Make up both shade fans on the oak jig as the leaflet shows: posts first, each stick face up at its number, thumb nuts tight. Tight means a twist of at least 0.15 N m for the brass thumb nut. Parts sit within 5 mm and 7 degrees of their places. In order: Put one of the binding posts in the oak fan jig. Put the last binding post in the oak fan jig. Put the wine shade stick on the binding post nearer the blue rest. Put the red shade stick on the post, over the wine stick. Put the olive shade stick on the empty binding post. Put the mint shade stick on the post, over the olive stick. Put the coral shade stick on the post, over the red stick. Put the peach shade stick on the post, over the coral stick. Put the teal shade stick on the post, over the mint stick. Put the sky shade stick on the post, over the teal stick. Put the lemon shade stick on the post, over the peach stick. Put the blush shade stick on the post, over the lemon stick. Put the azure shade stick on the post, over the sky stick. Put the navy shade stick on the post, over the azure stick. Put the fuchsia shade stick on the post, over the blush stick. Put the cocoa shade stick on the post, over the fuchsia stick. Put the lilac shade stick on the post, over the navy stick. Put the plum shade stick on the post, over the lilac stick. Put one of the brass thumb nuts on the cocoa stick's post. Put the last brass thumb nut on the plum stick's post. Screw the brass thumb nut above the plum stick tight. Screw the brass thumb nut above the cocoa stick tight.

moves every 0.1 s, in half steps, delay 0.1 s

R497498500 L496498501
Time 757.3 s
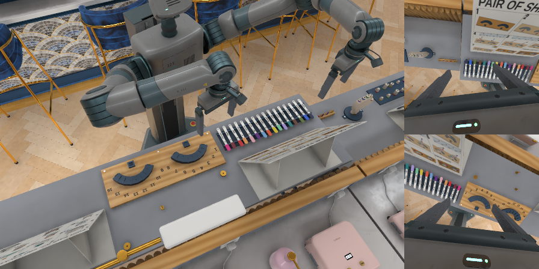C558 R513700384500600500421500439128e432648365 L631703429500600500421500439128e604650509

R496494501 L496492501
R497482503e504486499 L496480501e500486492
R497464503e504468499 L499462501e500468492
R497444503e504452499 L499444501e500452492
R496432501e504444501 L497432503e499444490
R497432500e504444501 L496432501e497444489
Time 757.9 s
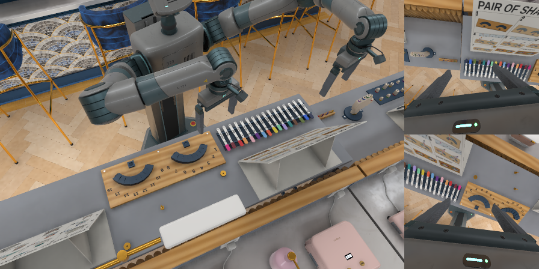C558 R513697384500600500421500439128e432644365 L631699429500600500421500439128e604646509

R497438500e506446500 L496438501e499446490
R499444501e504448499 L497444500e500448492
R499446501e504448499 L499444501e500448492
R499446501e504448499 L499444501e500448492
R496450501e503452497 L497450503e502450493
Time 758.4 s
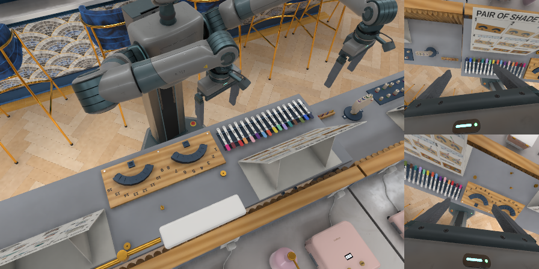C558 R513683384500600500421500439128e432632365 L631686429500600500421500439128e604634509

R496464501e503462494 L496464501e503458494
hold
hold
hold
hold
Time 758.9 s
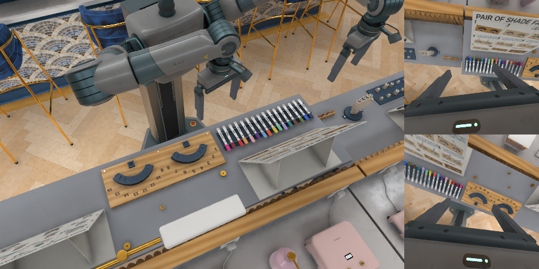C558 R513677385500600500421500439128e432625365 L631680429500600500421500439128e604627509

hold
hold
B500500499
B498497491
B495491476
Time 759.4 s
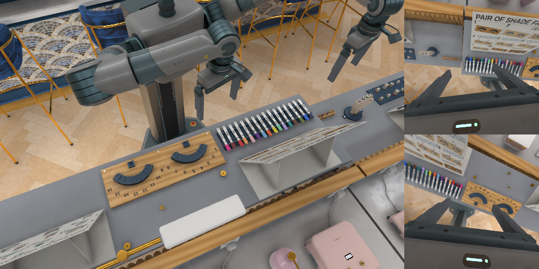C558 R513676384500600500420500440128e432625365 L630679429500600500421500439128e604627509

B492484460
B489479446
B486475436
B485474431
B485474432
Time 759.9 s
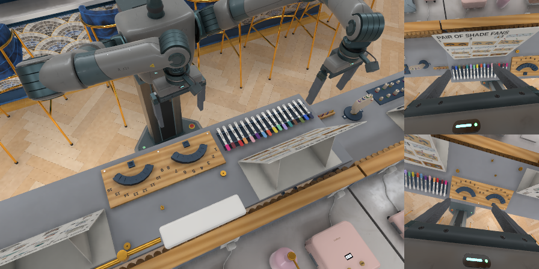C558 R478677374500600501411500455128e400625369 L602679397500600500411500455128e594626485

B487476437
B489480446
B492486459
B495492476
hold
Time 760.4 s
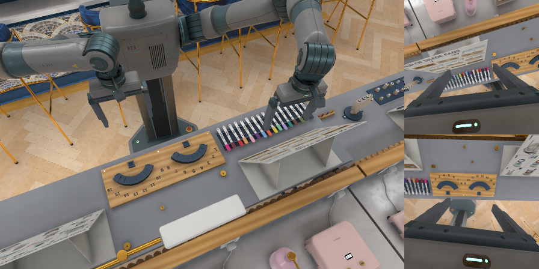C558 R442676372500600500404501472128e361625383 L568679371500600500404500472128e574626455

hold
hold
hold
hold
L491494503
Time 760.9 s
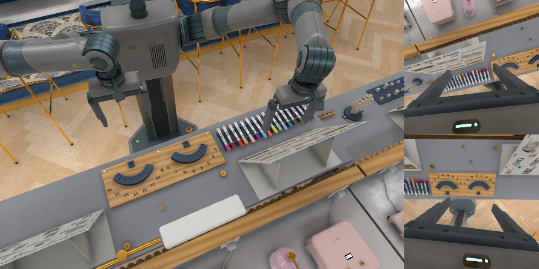C558 R442676372500600500404500474128e358625384 L567680369500600500404500473128e572627454

hold
hold
hold
hold
hold
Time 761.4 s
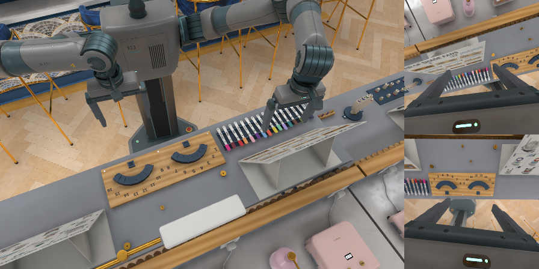C558 R441676372500600500404500474128e358625384 L567679369500600500404500473128e572627454

hold
R503508494500500500460
R512520483499500499460
R523538466497498500460
R533554451496498499460
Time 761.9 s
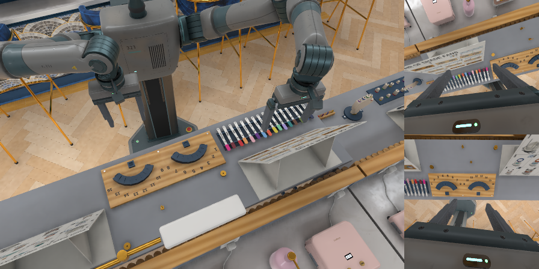C558 R442678371500600500404500474087e359625384 L567679370500600500404500473128e572627454

R545572434496496499466
R552584424494496497500
R556592417493494498500e559552460
R559594415492494497500e561552463
R561594413490492496500
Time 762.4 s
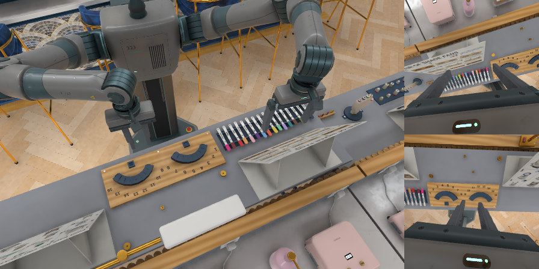C558 R452694356501600497404500471039e368634377 L567679369500600500404500473128e572626454

R561596413490492496500
R561596413489492497500
R559596412489494497500
R561596413490494496500e571566475
R561596413490494496500e572566480
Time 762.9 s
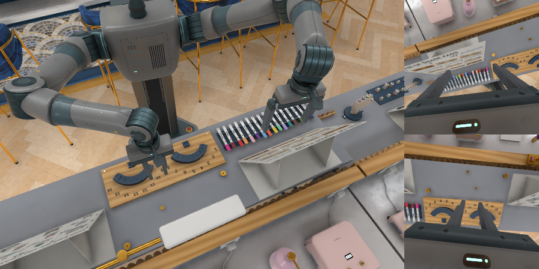C558 R465714338502600492406500466039e380645370 L567679369500600500404500473128e573626454

R561594413490494496500
R561594413490494496500
R556600417490494496500
R552606424490494496500
R542606437e567578497
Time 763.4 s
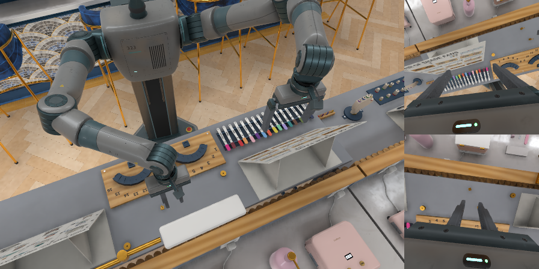C558 R478734321505599488407500462039e396659367 L567679369500600500404500473128e573626454

R533602451493496496500
R522590465494498497500
R514578478
R507558487
R503540492
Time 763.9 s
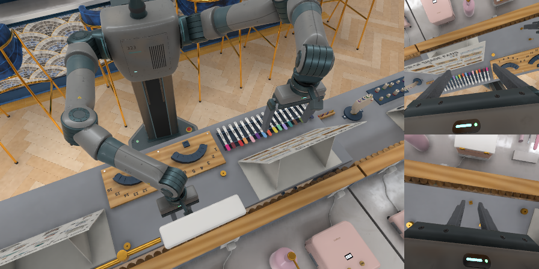C558 R484752312507599485408500460039e406673366 L567679369500600500404500473128e573626454

R500522497
hold
hold
hold
hold
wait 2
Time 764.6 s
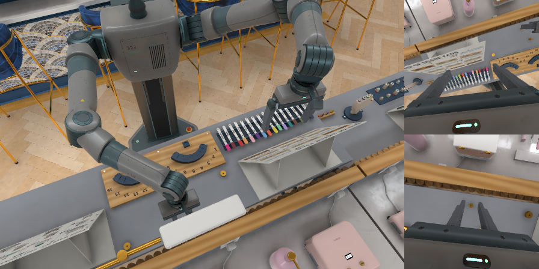C558 R484757311507598484408500460039e407677366 L567679370500600500404500473128e573626454

R494496503
hold
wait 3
R497506503
R497514506
R497522506
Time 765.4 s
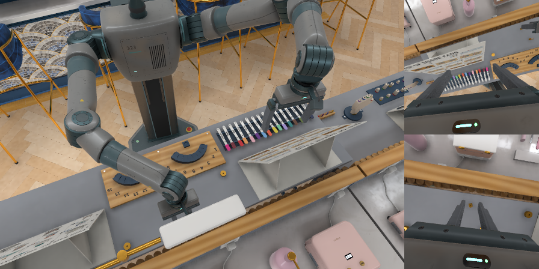C558 R484757311507598484408500460039e407677366 L567679369500600500404500473128e573626454

R499526504
R497524503
R497520503
R497514503
R497508503
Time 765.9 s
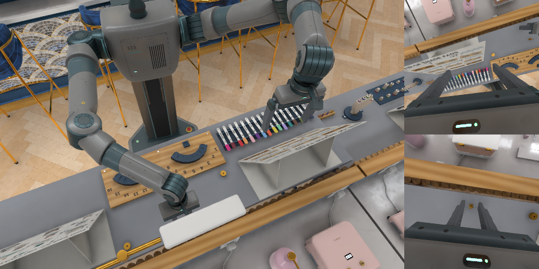C558 R484762312507598484408500460039e407680366 L567679369500600500404500473128e573626454

hold
hold
R497498503500500500460
hold
hold
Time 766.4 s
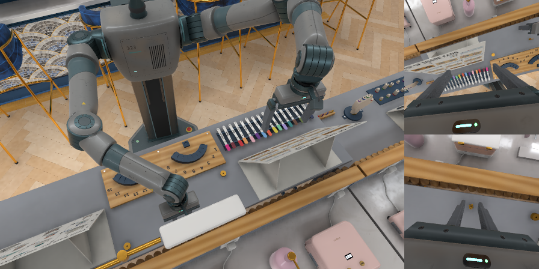C558 R484764312507598484408500460028e407681366 L567679369500600500404500473128e573626454

hold
R497496503
R497480503
R497460506e506476503
R497436517
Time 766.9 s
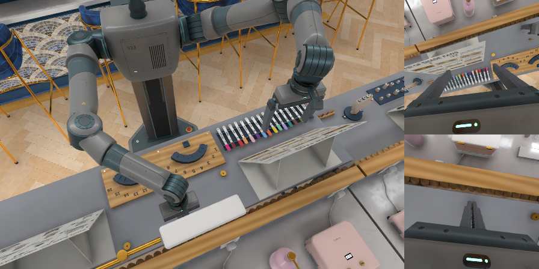C558 R484763312507599484408500460004e407681366 L567679369500600500404500473128e573626454

R497422537500502500500
R496434571500506500500
R496458602500510500500
R496482624501514501500e470460501
R494492634501518501500e477462503
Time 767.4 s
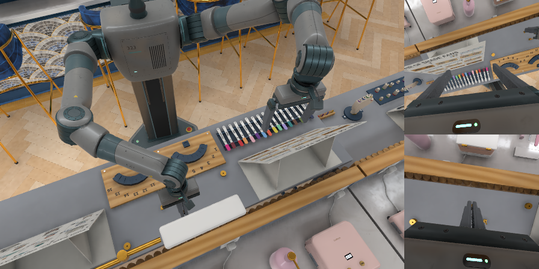C558 R484752318507598483408500462004e402671366 L567679370500600500404500473128e573626454

R495498639503520500500e487466504
R495498639503520500500e497470506
R495500639503522500500e504472507
R495500639503522500500e514474509
R495500639503522500500
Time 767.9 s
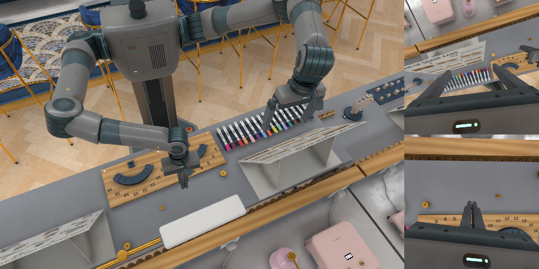C558 R484751348504598482403500475004e399662367 L567679370500600500404500473128e572627454

R497500640503520500500
R497498640501520501500
R497500637501518501500e545480515
R495508630501516501500e548484515
R496516619501514499500
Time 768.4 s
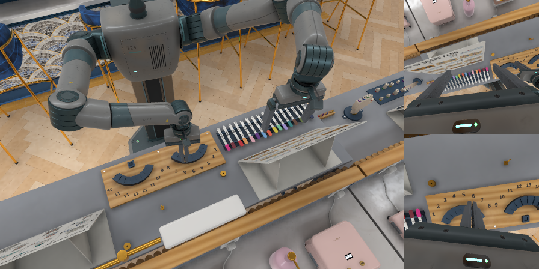C558 R483751373502598482401500488004e404657369 L567679369500600500404500473128e572627454

R494524600
R498530581
R498528558
R497522540
R497512523
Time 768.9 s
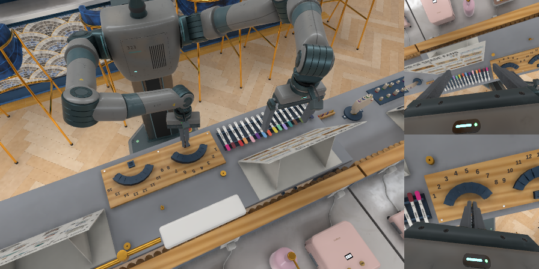C558 R483755395501598482400500496004e413657371 L567679370500600500404500473128e572626454

hold
R497502506
hold
hold
hold
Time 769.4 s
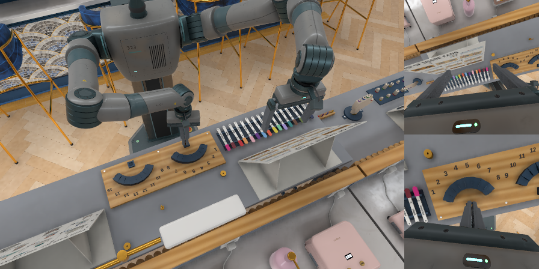C558 R483757398501598483400500496004e414658371 L567679369500600500404500473128e572626454

R499500504
R500502506500498500500
R500504506
R499504504
R497504503
R497506503
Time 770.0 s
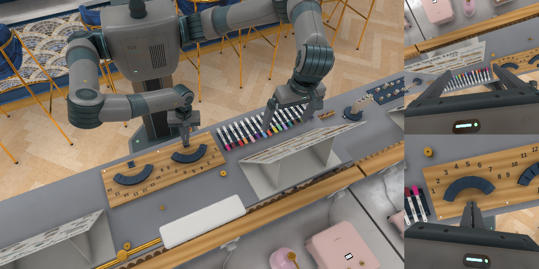C558 R483758398501599483400500495004e415659371 L567679370500600500404500473128e572626454

R499506501
R499506501
R499506501
hold
hold
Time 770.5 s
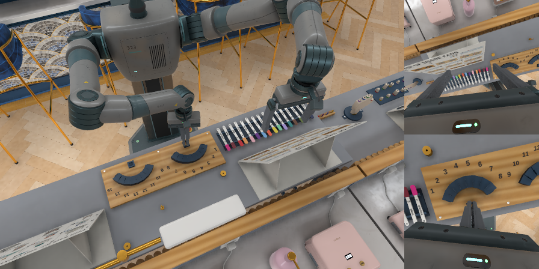C558 R483760398501599483400500495004e415660371 L567679369500600500404500473128e572626454

hold
hold
R497502503500500500516
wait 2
R497498500
R497494500
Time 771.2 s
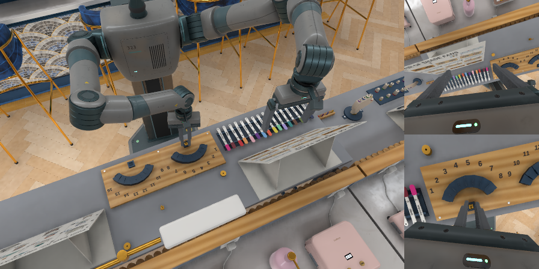C558 R483760398501599483400500495020e415660371 L567679369500600500404500473128e572626454

R497480500
R496462499500500500520
R493446484500498500500
R486440463501496501500e458466497
R475456429503492500500e435482488
